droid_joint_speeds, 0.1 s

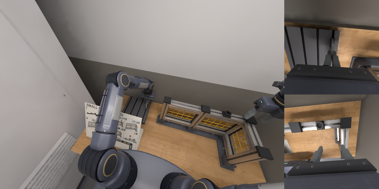R joints 17 13 0 81 -19 80 -16, 434 -417 401, 0 0 -100, 1 -100 0, 60. L joints 1 66 6 68 -33 52 24, 597 150 91, 0 0 -100, 0 -100 0, 4. Torso joints 576. Base. Camera 48 23 837, 63 20 -75, 31 -95 0

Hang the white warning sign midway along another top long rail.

[0.00, -0.01, 0.00, 0.01, 0.00, -0.01, 0.00, 0.46, -0.08, -0.33, 0.05, 0.12, 0.08, 0.23, -0.01, 1.00, 0.001, 0.000, 0.000, 0.00]
